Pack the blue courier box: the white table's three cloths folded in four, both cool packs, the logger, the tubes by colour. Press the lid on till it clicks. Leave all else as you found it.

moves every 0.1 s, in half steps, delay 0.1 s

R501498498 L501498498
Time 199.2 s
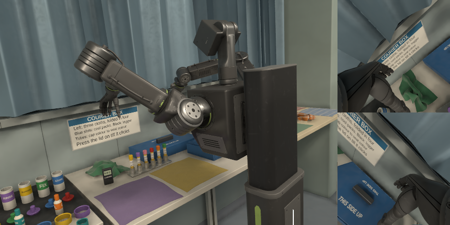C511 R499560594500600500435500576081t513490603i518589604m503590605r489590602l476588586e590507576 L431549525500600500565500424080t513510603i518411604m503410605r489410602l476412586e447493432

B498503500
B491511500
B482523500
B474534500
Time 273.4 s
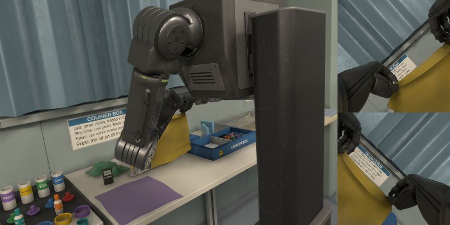C511 R511557541460583540442444559000t514538603i518549606m503545604r489542602l477543592e617534498 L477557514470583547545556430000t514462602i517451605m503454604r490456602l476454592e472554409

hold
hold
hold
hold
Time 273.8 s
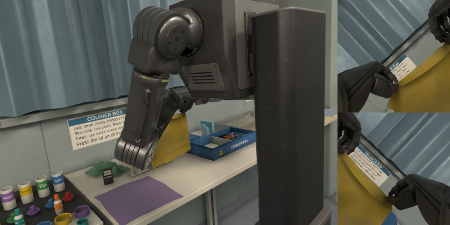C511 R511557541460583540442444559000t514538603i518549606m503545604r489542602l477543592e617534498 L477557514470583547545556430000t514462602i517451605m503454604r490456602l476454592e471554409

hold
hold
hold
hold
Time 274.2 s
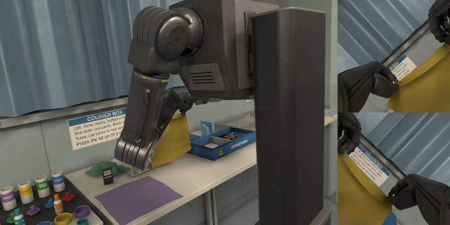C511 R511557541460583540442444559000t514538603i518549606m503545604r489542602l477543592e617534498 L477557514470583547545556430000t514462602i517451605m503454604r490456602l476454592e471554409

hold
hold
hold
hold
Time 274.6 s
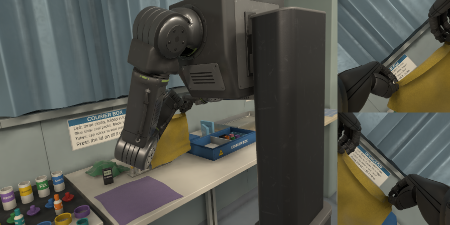C511 R511557541460583540442444559000t514538603i518549606m503545604r489542602l477543592e617534498 L477557514470583547545556430000t514462602i517451605m503454604r490456602l476454592e471554409

hold
hold
hold
hold
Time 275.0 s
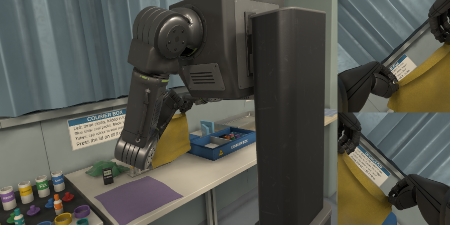C511 R511557541460583540442444559000t514538603i518549606m503545604r489542602l477543592e617534498 L477557514470583547545556430000t514462602i517451605m503454604r490456602l476454592e471554409

hold
hold
hold
hold
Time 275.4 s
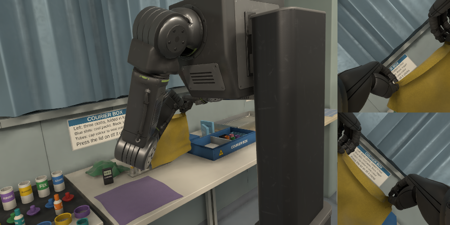C511 R511557541460583540442444559000t514538603i518549606m503545604r489542602l477543592e617534498 L477557514470583547545556430000t514462602i517451605m503454604r490456602l476454592e471554409

hold
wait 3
R502500493 L504500493
R507502488 L509500487
R514506479499502498500 L516502478498502499500
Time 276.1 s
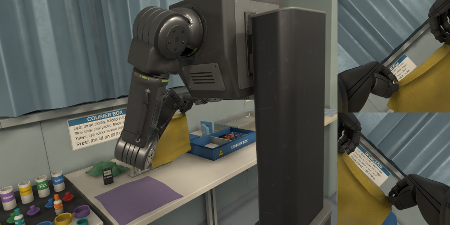C511 R511557541460583540442444559000t514538603i518549606m503545604r489542602l477543592e617534498 L477557514470583547545556430000t514462602i517451605m503454604r490456602l476454592e472554409

R523508472497502497500 L524502470
R529510464497502497500 L530504462495502497500
R532512461496502495500 L533506458
R534514460496502495500e529486485 L535508458495502497500
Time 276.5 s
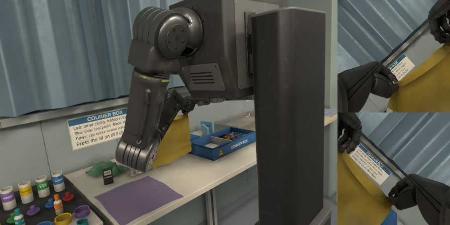C511 R515558537462584539441445560000t514538603i518549606m503545604r489542602l477543592e621534495 L481557510471584546545555429000t514462602i517451605m503454604r490456602l476454592e473555406

R533514458494502495500e529484487 L535508458495500497500
R531516459494500495500e529482487 L535510458494500495500
R531516459494500495500e528482483 L535508458494500495500
R535514456494500495500e530482482 L537510455494500495500e527512471
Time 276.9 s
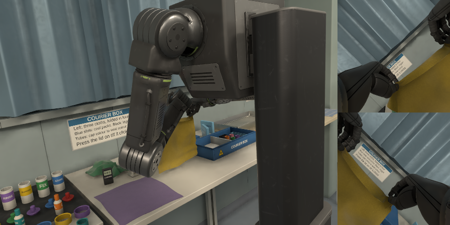C511 R520561531464586537441448562000t514538603i518549606m503545604r489542602l477543592e625531492 L486559503473586544545552427000t514462602i517451605m503454604r490456602l476454592e476557402

R538514455494500494500e532478482 L536510453493500496500
R539514450494500494500e532478482 L539512450493500496500
R539514450494500494500e532476482 L539510450493500496500
R533516457494500494500e524478484 L535514456492500494500
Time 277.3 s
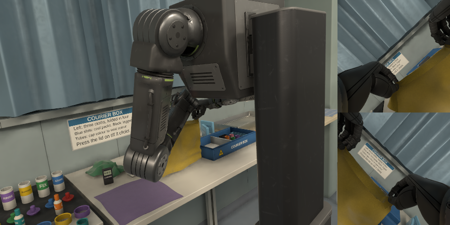C511 R526563524467588534439452563000t514538603i518549606m503545604r489542602l477543592e631528489 L492561496475588541546548426000t514462602i517451605m503454604r490456602l476454592e480559397

R526518467494500494500 L526518467492500494500
R512526484494500494500 L512526484492500494500
R499536498494500494500 L499534498493500496500
R488542510494500494500 L488540510493500496500
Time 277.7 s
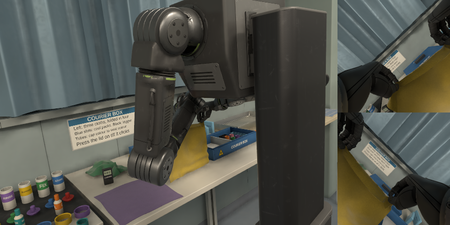C511 R530567519469590531438456565000t514538603i518549605m503545604r489542602l477543592e632526488 L496564492477590537548544424000t514462602i517451605m503454604r490456602l476454592e482559395

R481544518494500494500 L481544518492500494500
R477542522493500492500 L476542524492500494500
R476540524493500492500 L474542525492500494500
R475538527493498492500 L475538527492498494500
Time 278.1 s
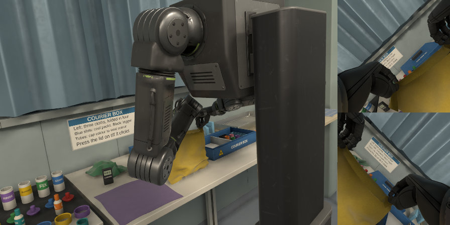C511 R527574522473592528436461566000t514538603i518549605m503545604r489542602l477543592e628531489 L493571495480592533549539422000t514462602i517451605m503454604r490456602l476454592e481559396

R473536529494498494500 L475536527492498494500
R473534529492498494500 L473536529492498494500
R473534529491498492500 L473536529492498494500
R473534529491498492500 L471536528492498494500
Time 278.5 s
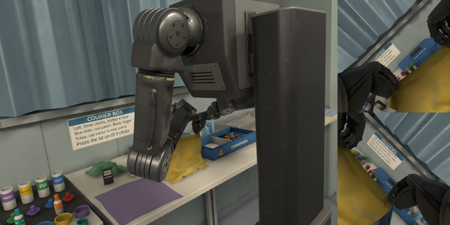C511 R523580527476594524434466567000t514538603i518549605m503545604r489542602l477543592e622534492 L490577500482594529551534421000t514462602i517451605m503454604r490456602l476454592e480558400

R471536530493498492500 L473534529492500494500
R471536530493500492500 L473534529492500494500
R473536529493500492500 L473536527492500494500
R473536527492500494500 L473536527492500494500e487490531
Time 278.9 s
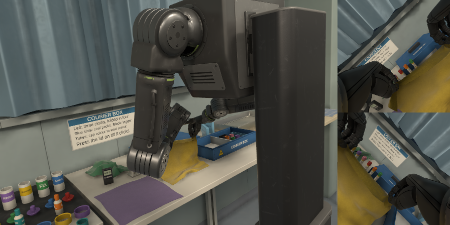C511 R519586532480596520432472568000t514538603i518549605m503545604r489542602l477543592e616537495 L486583504485596524552528419000t514462602i517451605m503454604r490456602l476454592e480557404

R475536527492500494500 L473538527492500494500
R475536527494500494500 L473536529492500494500
R475536527493500492500 L475536527492500494500
R475536527493500492500 L475536527490500495500
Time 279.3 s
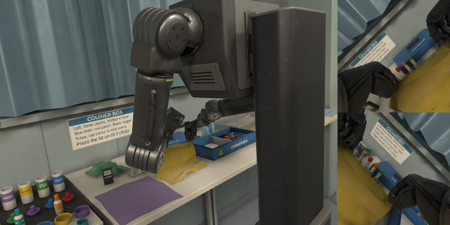C511 R515592536484597516431477569000t514538603i518549605m503545604r489542602l477543592e610540498 L481589509488597519553523418000t514462602i517451605m503454604r490456602l476454592e478556409

R475538527491500492500 L475538527490500495500
R475536527494500494500 L475536527492500494500
R476534524494500494500 L476532524492500494500
R481526520 L481528518
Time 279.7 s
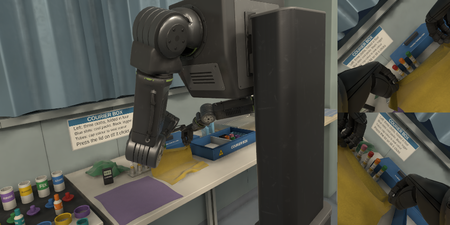C511 R511598541488599512430483570000t514538603i518549605m503545604r489542602l477543592e603541500 L478595513491599514553517417000t514462602i517451605m503454604r490456602l476454592e477554414

R485520513496500495500 L485520513
R492510509 L492512507498500499500
hold
R498500499500500500500
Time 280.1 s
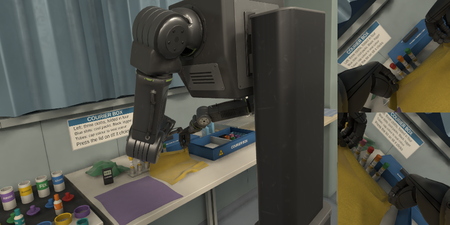C511 R509601543491599510430486570000t514538603i518549605m503545604r489542602l477543592e599542501 L475599516493599512554514417000t514462602i517451605m503454604r490456602l476454592e477553416

hold
hold
hold
R503502495 L503500495
R505504494 L504504493
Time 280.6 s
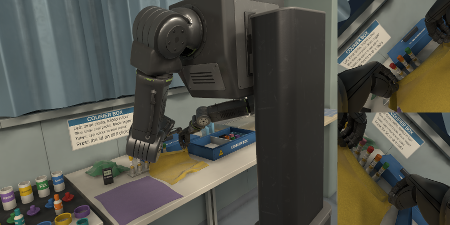C511 R509602543490599510430486570000t514538603i518549605m503545604r489542602l477543592e599542501 L475599516493599511554514417000t514462602i517451605m503454604r490456602l476454592e477553416

R507510489499500498500 L509510487
R510512486 L512516484499500498500
R512516484498500499500e506500498 L515520481
R513518481498500499500e506500498 L516522478
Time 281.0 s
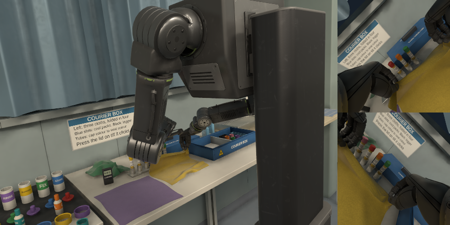C511 R510604542491599509430487570000t514538603i518549605m503545604r489542602l477543592e600543500 L477601514493599511554513417000t514462602i517451605m503454604r490456602l476454592e478554415

R513518481 L518522476498500499500
R513518481 L518522476498500499500
R513518481499500498500 L520520475498500499500
R513518481499500496500 L520520475498500499500
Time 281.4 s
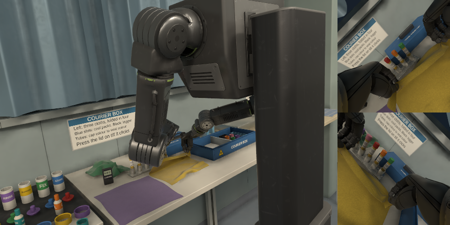C511 R512607539492599509430488570000t514538603i518549605m503545604r489542602l477543592e602543499 L480605511494599510554512417000t514462602i517451605m503454604r490456602l476454592e480555412

R514516479497500497500 L520520475
R514516479 L519520473498500499500
R515514481498500499500 L519520473497500497500
R515514481498500499500 L519518473e502506485
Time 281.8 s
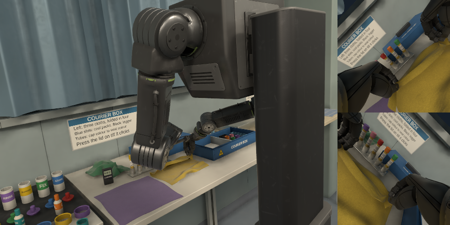C511 R514610536493600507430490571000t514538603i518548605m503545604r489542602l477543592e603543498 L483608507495599509554510416000t514462602i517451605m503454604r490456602l476454592e482556410

R513512481 L519516473
R513512479499500496500 L521518473498500499500
R513512479499500496500 L521516473
R513512481 L520514475498500499500
